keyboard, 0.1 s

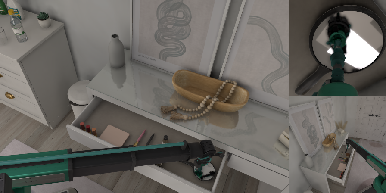R 284 1248 609, 0 100 0, 43 0 -90, 0. Camera 1261, 0 75 66, 100 0 0

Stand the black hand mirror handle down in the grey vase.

> a1 r14
